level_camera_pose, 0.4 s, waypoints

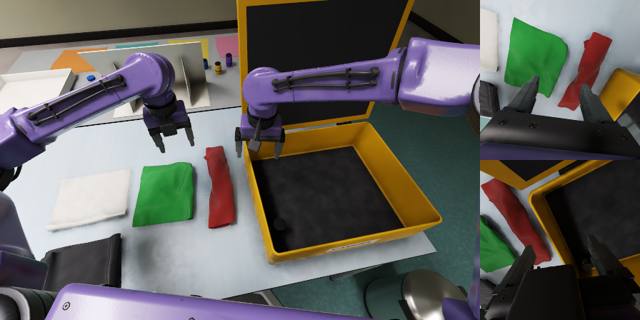R 49 472 363, 0 100 0, 100 0 -5, 93. L -176 452 379, 0 100 0, 96 0 30, 70. Base. Head 6 54. Camera 643, 0 81 58, 100 0 0
R512618341500600500600500495093 L456613345500600500596500530070 B500500500 E500500

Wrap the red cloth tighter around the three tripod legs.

R512618341501600500600499496093 L455613345501600500595499530070 B500500602
